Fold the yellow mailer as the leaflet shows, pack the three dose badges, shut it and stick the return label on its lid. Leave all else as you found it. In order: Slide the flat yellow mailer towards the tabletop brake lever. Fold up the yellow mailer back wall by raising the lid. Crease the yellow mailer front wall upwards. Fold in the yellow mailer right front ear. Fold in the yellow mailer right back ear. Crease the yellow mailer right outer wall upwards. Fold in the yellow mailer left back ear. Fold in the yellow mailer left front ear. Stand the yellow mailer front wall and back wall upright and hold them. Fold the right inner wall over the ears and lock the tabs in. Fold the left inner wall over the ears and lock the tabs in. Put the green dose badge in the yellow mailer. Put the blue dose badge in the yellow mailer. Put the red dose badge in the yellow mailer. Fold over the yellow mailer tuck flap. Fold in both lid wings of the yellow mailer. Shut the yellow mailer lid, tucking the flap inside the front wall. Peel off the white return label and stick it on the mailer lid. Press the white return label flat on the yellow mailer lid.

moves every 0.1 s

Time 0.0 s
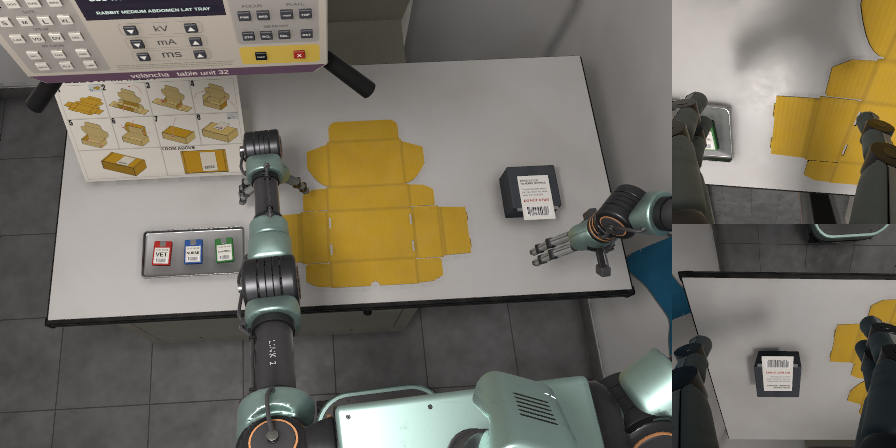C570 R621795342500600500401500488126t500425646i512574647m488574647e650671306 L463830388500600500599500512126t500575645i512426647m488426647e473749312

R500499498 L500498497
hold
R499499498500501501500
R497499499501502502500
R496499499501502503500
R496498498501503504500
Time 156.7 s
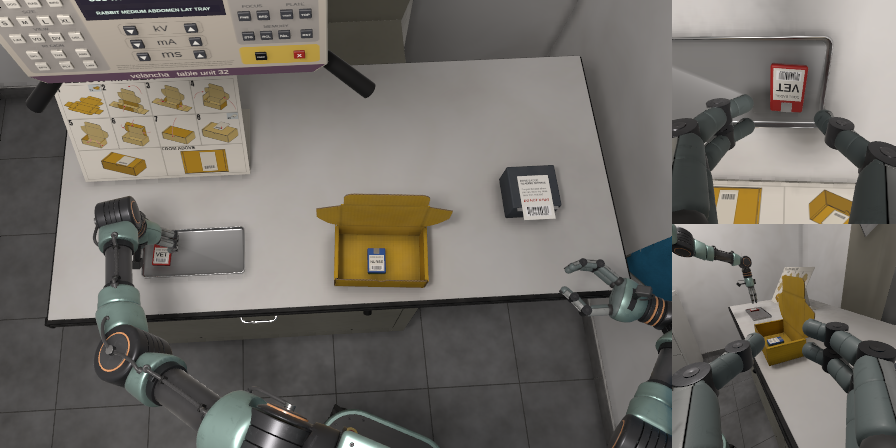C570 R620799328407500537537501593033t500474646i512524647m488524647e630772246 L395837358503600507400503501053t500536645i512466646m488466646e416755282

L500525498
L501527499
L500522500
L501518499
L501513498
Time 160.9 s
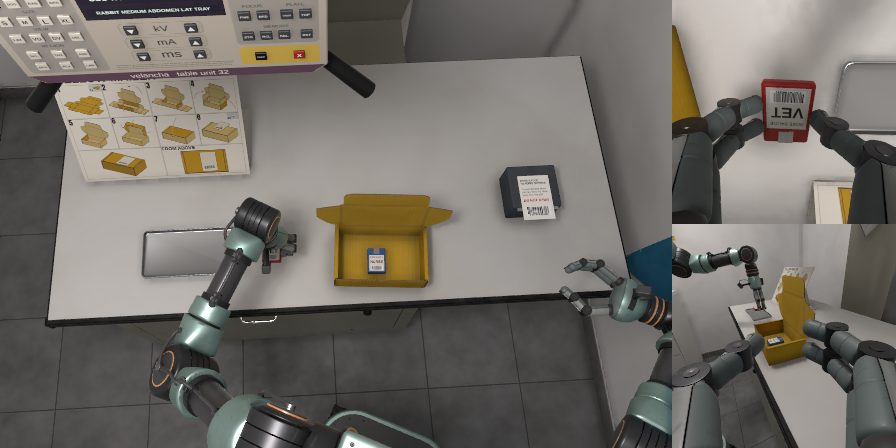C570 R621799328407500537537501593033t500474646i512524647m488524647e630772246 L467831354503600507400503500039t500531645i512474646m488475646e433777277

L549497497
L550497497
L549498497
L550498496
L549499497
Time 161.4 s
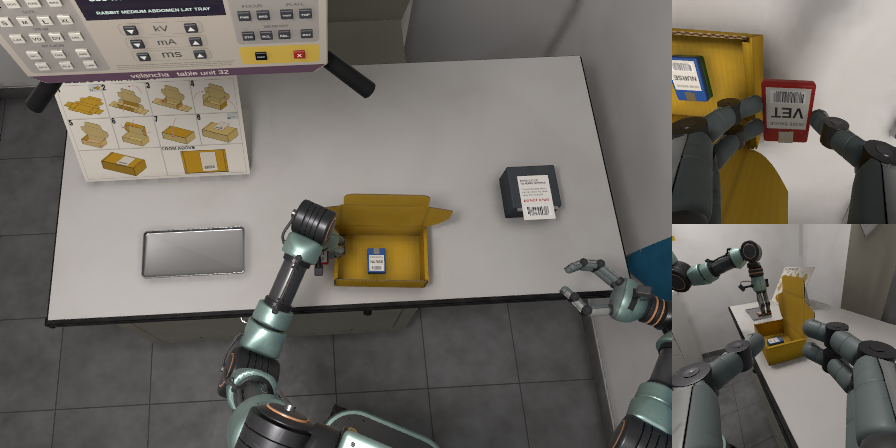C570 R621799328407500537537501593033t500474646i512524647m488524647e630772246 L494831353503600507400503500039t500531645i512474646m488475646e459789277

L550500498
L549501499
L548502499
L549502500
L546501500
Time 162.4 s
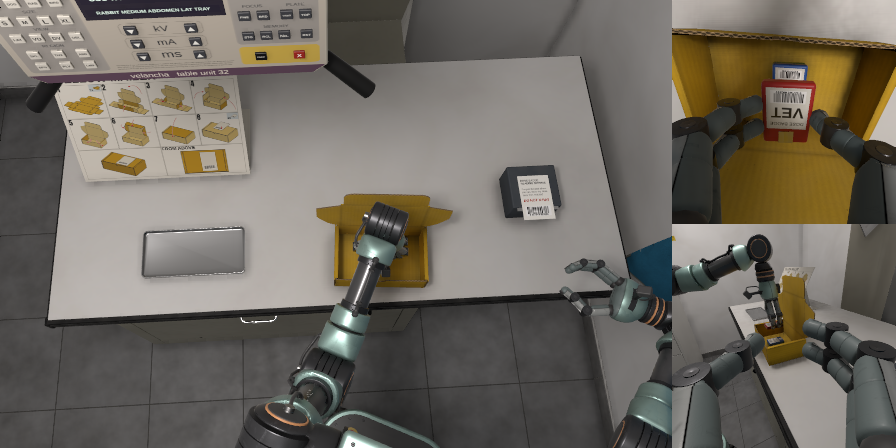C570 R621799328407500537537501593033t500474646i512524647m488524647e630772246 L526832353503600507400503500039t500531645i512474646m488475646e495790277

hold
L499500500
L498500500
hold
L498499499
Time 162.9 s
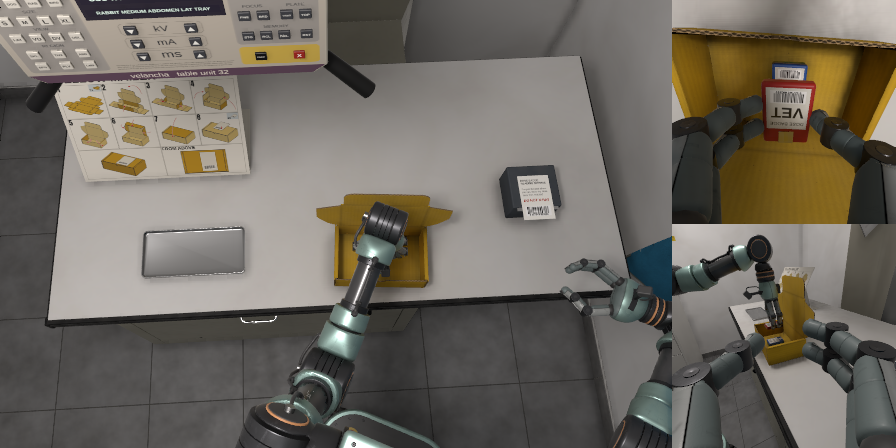C570 R621799328407500537537501593033t500474646i512524647m488524647e630772246 L526832353503600507400503500039t500531645i512474646m488475646e495790277

hold
hold
L499514499
L499528499
L498530499
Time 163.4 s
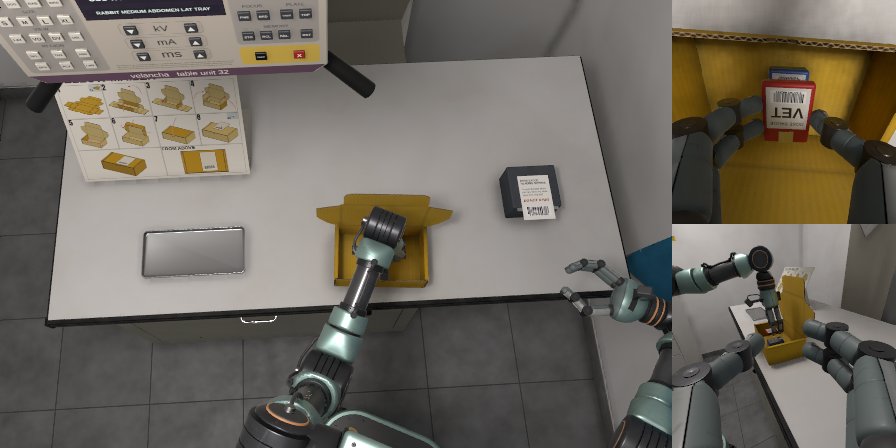C570 R621799328407500537537501593033t500474646i512524647m488524647e630772246 L526840353503600506400503500039t500531645i512474646m488475646e494791276

L499524499
L499517499
L499512499
L499506499
hold
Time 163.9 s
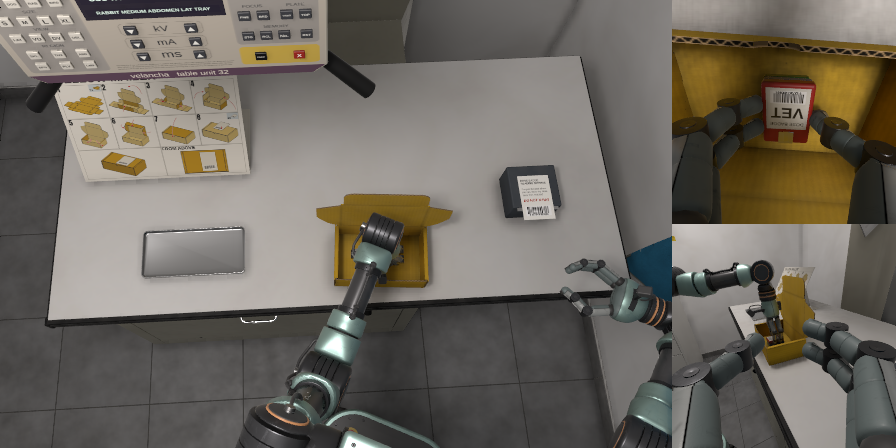C570 R621799328407500537537501593033t500474646i512524647m488524647e630772246 L526847353503600507400503500039t500531645i512474646m488475646e493791276

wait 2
Lt500491498i500506499m500505499
Lt500497500i500502500m500502500
Lt500501500i500499500m500499500
Lt500502500i500498500m500498500
Lt500503500i500497500m500497500
Lt500504500i500496500m500496500
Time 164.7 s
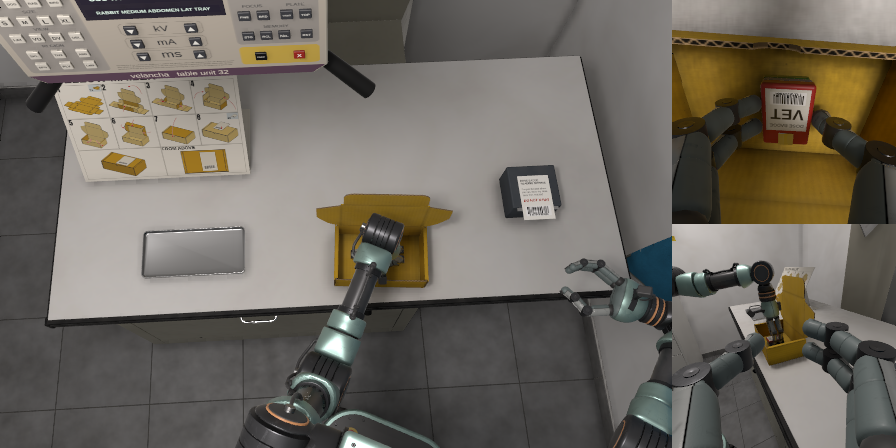C570 R621799328407500537537501593033t500474646i512524647m488524647e630772246 L526848353503600507400503500044t500533645i512472646m488472647e493791275

Lt500505500i500494500m500493500
Lt500501500
Li500496500
hold
L499497500
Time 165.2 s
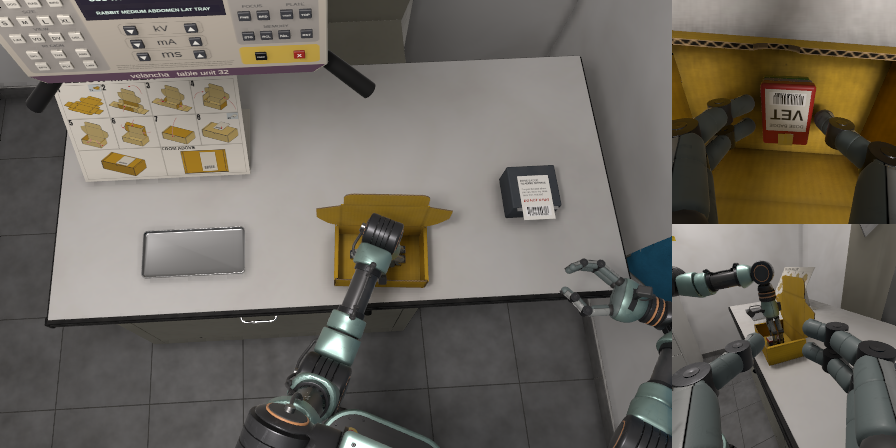C570 R621799328407500537537501593033t500474646i512524647m488524647e630772246 L526848353503600507400503500053t500536645i512466646m488466647e493791275

L500487500
L500474500
L500465499
L500463497500500499500
L506475488496500494500
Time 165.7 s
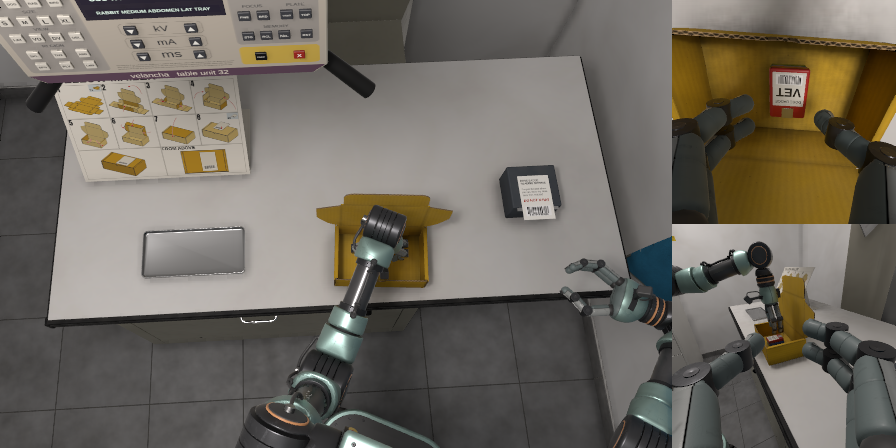C570 R621799328407500537537501593033t500474646i512524647m488524647e630772246 L526834353504600507400504500053t500536645i512466646m488466647e494791276

L512488479493501488500
L514496475492502485500
L516496473491502484500
L516496473491502485500
L516496474491501485500
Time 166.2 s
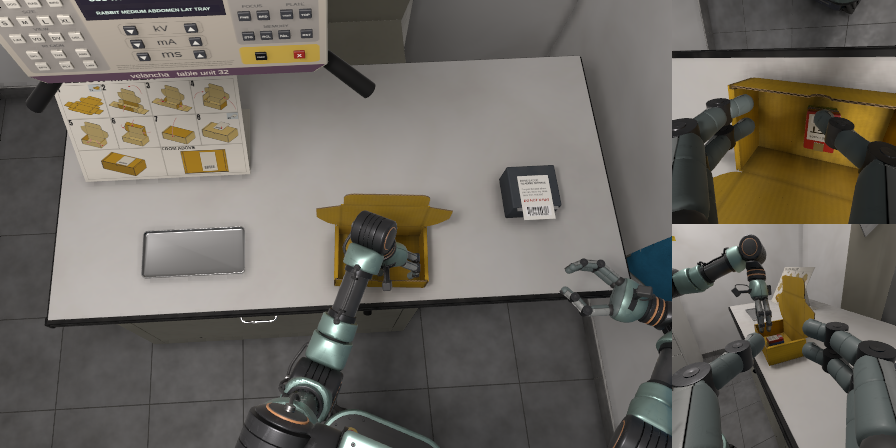C570 R621799328407500537537501593033t500474646i512524647m488524647e630772246 L535830340529595492404529501053t500536645i512466646m488466647e489793272

L514496476490498486500
L513496479489495488500
L510498484488491492500
L508499488488489496500
L507500490488488498500
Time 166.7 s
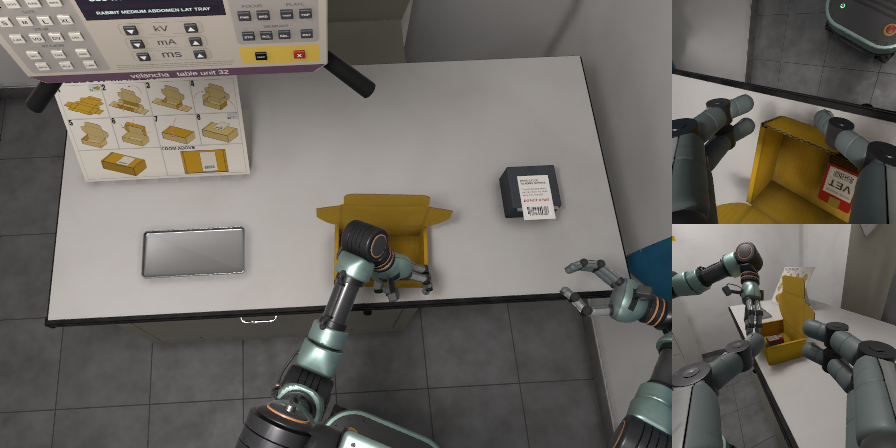C570 R621799328407500537537501593033t500474646i512524647m488524647e630772246 L542829329547585479412544482053t500536645i512466646m488466647e485794269

L506500492488487499500
L504499493489487500500
L503499493489487501500
L504500493489487500500
L504500493489487500500
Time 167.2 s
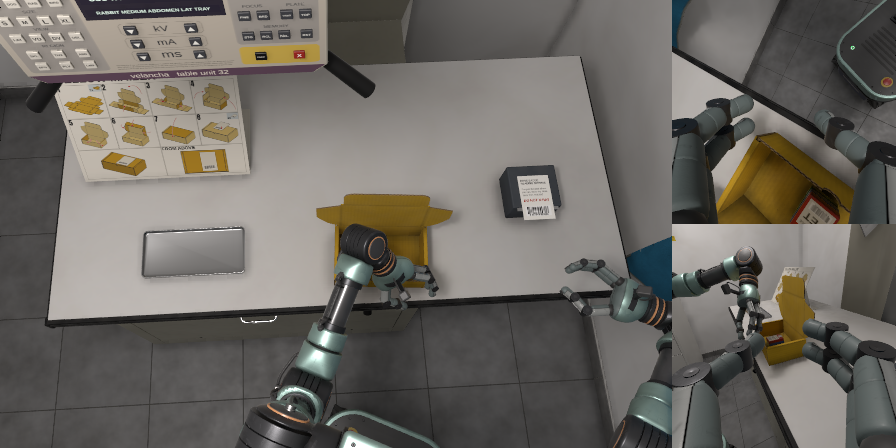C570 R621799328407500537537501593033t500474646i512524647m488524647e630772246 L545829326554580473421537452053t500536645i512466646m488466647e484795268

L504499494488486500500
L504499494489487500500
L504500493489487500500
L504500493489487500500
L504499493489487501500
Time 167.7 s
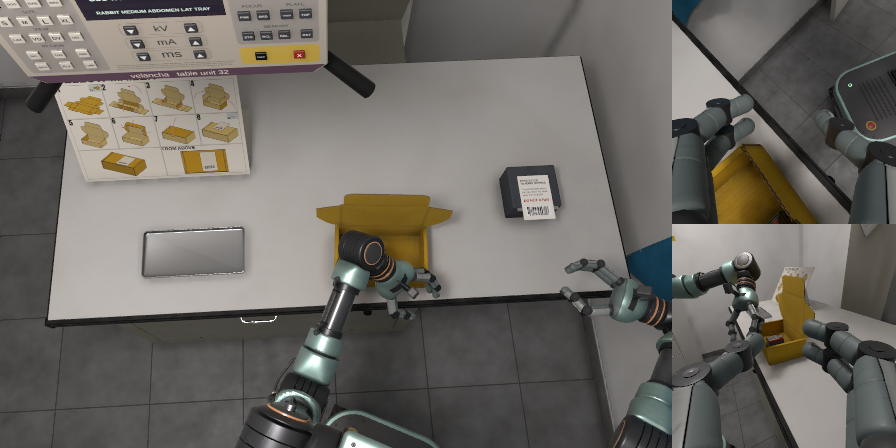C570 R621799328407500537537501593033t500474646i512524647m488524647e630772246 L548829322560574471436523427053t500536645i512466646m488466647e483795266

L504499493489487501500
L504499493489487500500
L504500493489487500500
L503500493489487500500
L503499494489487500500
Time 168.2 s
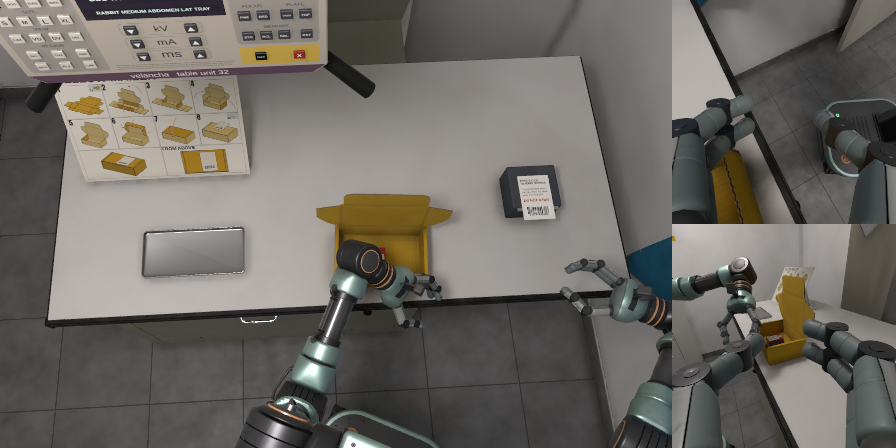C570 R621799328407500537537501593033t500474646i512524647m488524647e630772246 L551829319567569471456505410053t500536645i512466646m488466647e482796262

L502499496494492500500
L500499498498498500500
hold
hold
B500500501
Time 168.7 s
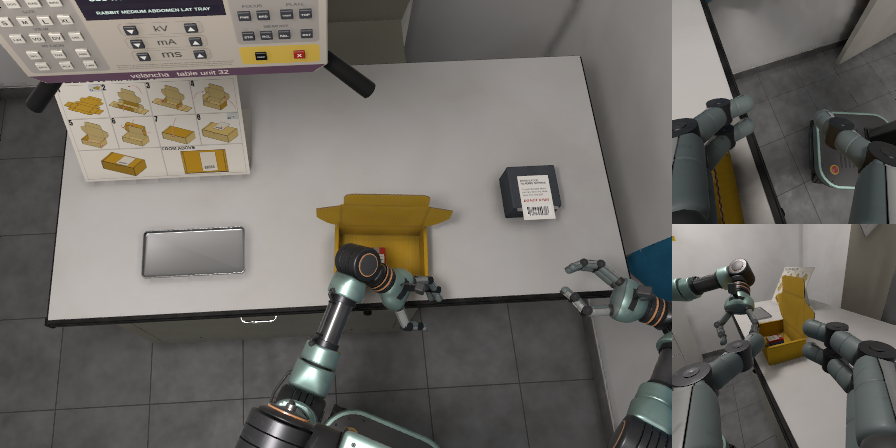C570 R621799328407500537537501593033t500474646i512524647m488524647e630772246 L551829318569567472463499407053t500536645i512466646m488466647e481797261

B503501509
B508502524
L499500501 B513504541
B518506554
B521508562
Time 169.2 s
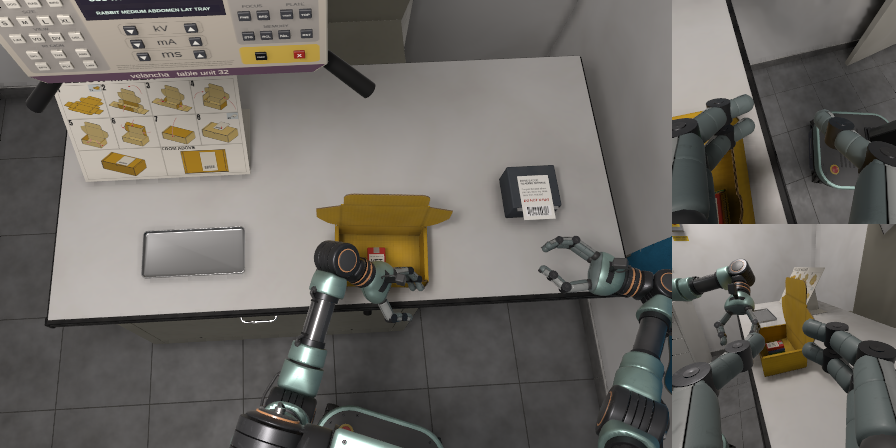C570 R607799343404500527527501596033t500474646i512524647m488524647e626771263 L539829325571567480473499404053t500536645i512466646m488466647e476797261

B522508567
B521508567
B518507559
B515506548
B511504534
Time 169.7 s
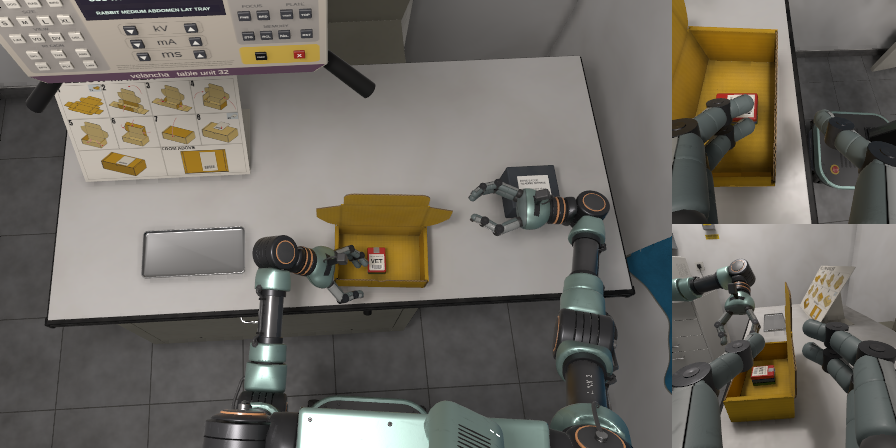C570 R573799370400500503503501600033t500474646i512524647m488524647e610772295 L511829337574567497496499400053t500536645i512466646m488466647e465797259

B505502518
hold
hold
hold
hold
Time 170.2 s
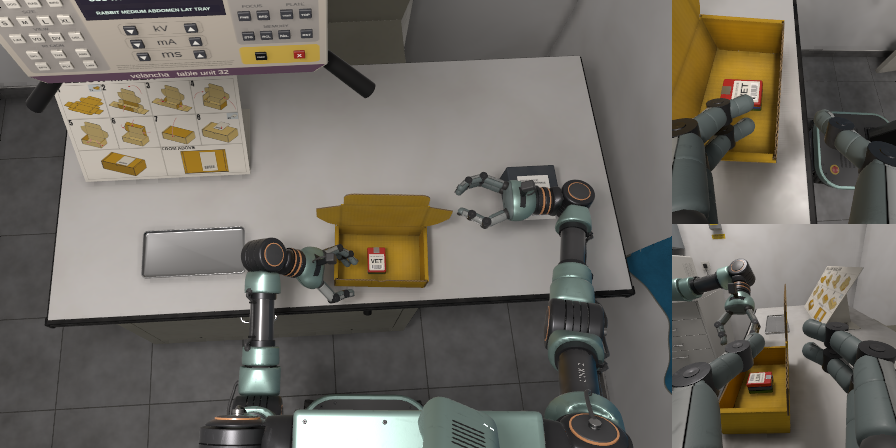C570 R569799371400500500500500600033t500474646i512524647m488524647e607772299 L508829337574567499499500400053t500536645i512466646m488466647e464797258

hold
hold
hold
hold
hold
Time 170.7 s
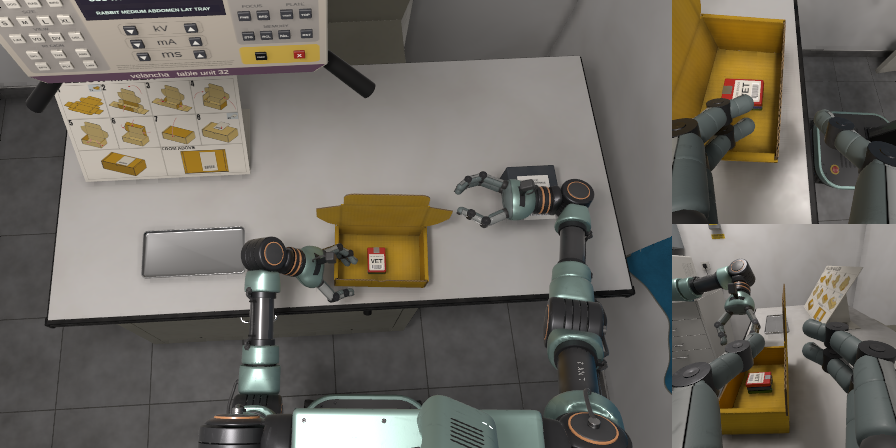C570 R569799372400500500500501600033t500474646i512524647m488524647e607772299 L508829337574567499499499400053t500536645i512466646m488466647e464797258

R496498498 L501501499i500501500m500501500
R480498497 L507512501t500491500i500509500m500509500
R464498495501501500500 L514523503501501500500t500498500i500501500m500501500
R463498495 L514524502t500494499i500504499m500504499
R467498497 L512522500t500495500i500505500m500505500
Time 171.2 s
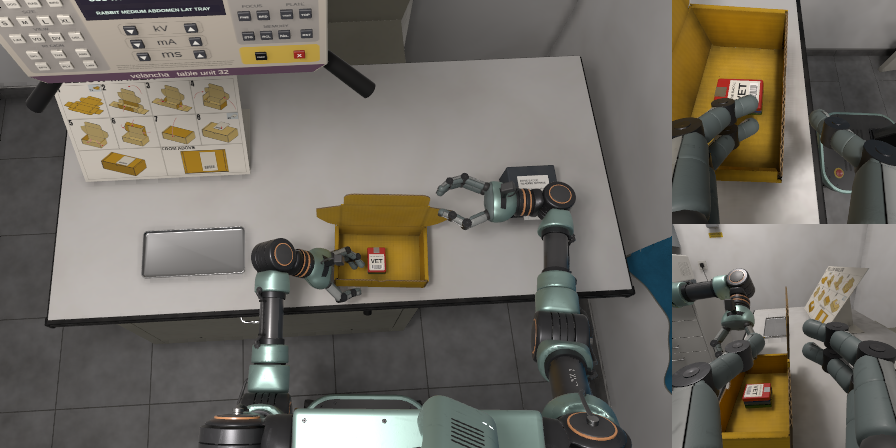C570 R557799371400501501501500600033t500474646i512524647m488524647e602778294 L512837338574567499498500400045t500531645i512469646m488470646e468796259

R471498499 L510520499t500496500i500504500m500505500
R474499499 L509519499t500496501i500504501m500504501
R484499499 L506511499t500500501i500500501m500500501
Lt500495499i500504499m500503499
Lt500498500i500503500m500503500
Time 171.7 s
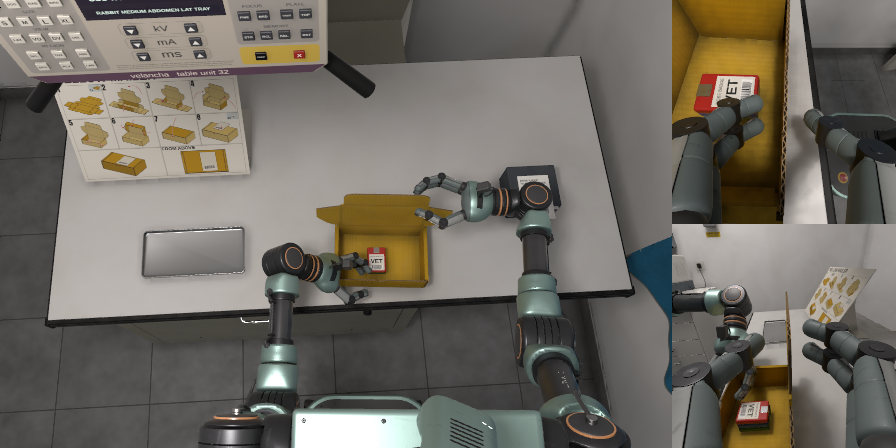C570 R546798371400500501501500600033t500474646i512524647m488524647e596780293 L516845338574567499498500400035t500526646i512474647m488474647e471796260

Lt500496499i500503499m500504499
Lt500500501i500501500m500501500
hold
Rt500506500i500495500m500495500 Lt500496500i500504500m500504500
Lt500494499
Rt500506500i500495500m500495500 Li500504500m500504500
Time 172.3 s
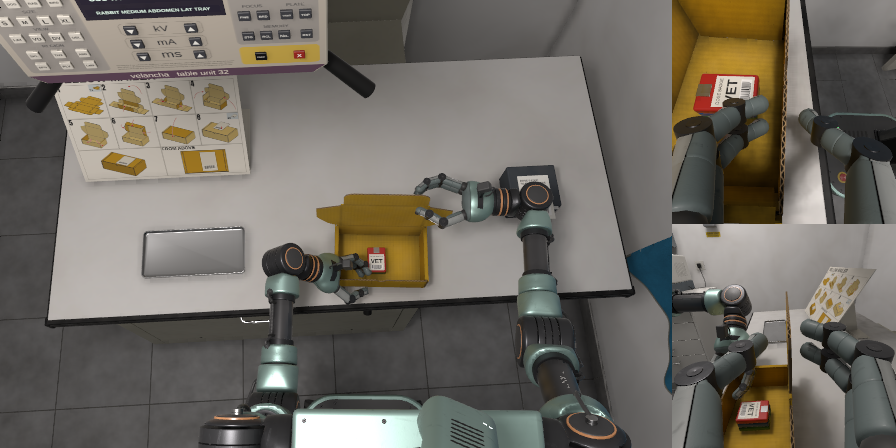C570 R546798371400500501501500600026t500478646i512521647m488521647e596780293 L516845338574567499498500400024t500521645i512479646m488480646e471796260

Rt500506500i500495500m500495500 Lt500495500i500504500m500504500
Rt500506500i500495500m500495500 Lt500496500i500504500m500504500
Rt500506500i500495500m500495500 Lt500496500i500504500m500504500
Rt500506500i500495500m500495500 Lt500496500i500504500m500504500
Rt500506500i500495500m500495500 Lt500496500i500504500m500504500
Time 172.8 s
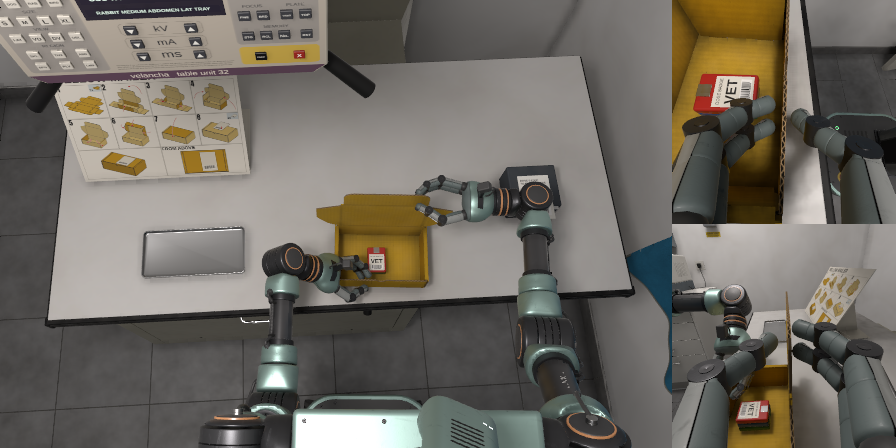C570 R546798371400500501501500600011t500487646i512514647m488514647e596780293 L516845338574567499498500400012t500514645i512485646m488485646e471796260

Rt500506500i500495500m500495500 Lt500496500i500504500m500504500
Rt500506500i500494500m500494500 Lt500496500i500504500m500504500
Ri500494500m500494500 Lt500496500i500504500m500504500
Rt500501499i500499499m500499499 Lt500496500i500504500m500505500
Rt500510495i500493497m500493497 Lt500498500i500504500m500505500
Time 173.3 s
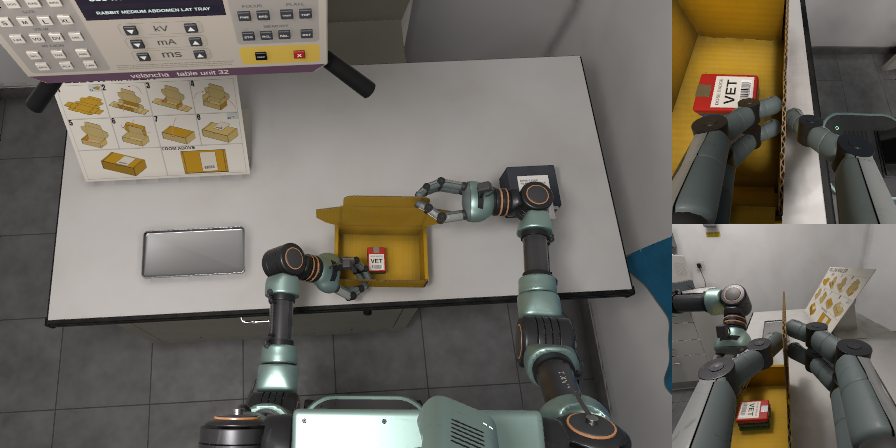C570 R546798371400500501501500600000t500492646i512509647m488509648e596780293 L516844338574567499498500400001t500509645i512490646m488491647e471796260

Rt500518490i500487494m500487494 Lt500501500i500504500m500501500
Rt500523486i500482491m500482491 Lt500495498i500503499m500504498
Rt500522487 L500500499t500486493i500509496m500510495
Lt500478488i500514492m500516492
Lt500478487i500516491m500517491
L499500499i500516492
L499501499t500479488m500517492
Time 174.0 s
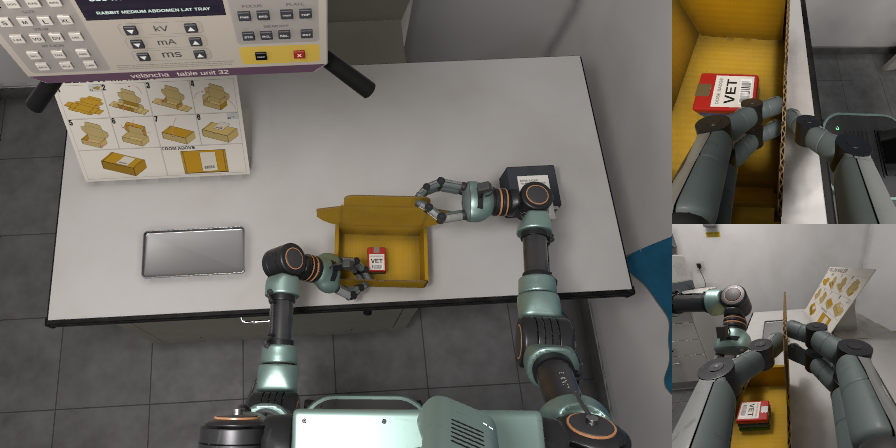C570 R546798371400500501501500600000t500494645i512508646m488508646e596780293 L516845338574567499498500400000t500507645i512493646m488492646e471796260

R500499495505500500500 L499502499
R500500490512500500500
R500501486517500500500
R500501485518500500500
R500501486519500500500
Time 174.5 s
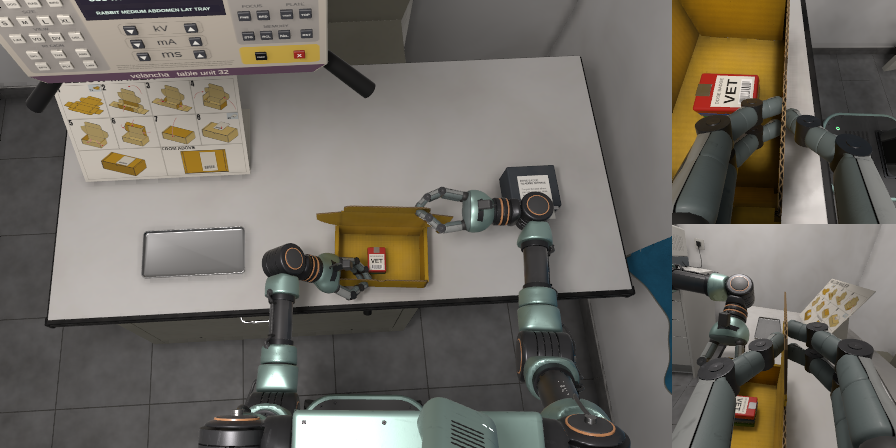C570 R546799365400500502502474597000t500494645i512509646m488508646e597784287 L516845338574567499498501400000t500507645i512493646m488493646e471796260

R500502488519500500500
R500502490518500500500
R500503492518500500500
R500503494518500499500i500480491m500485493
R500504495519500499500
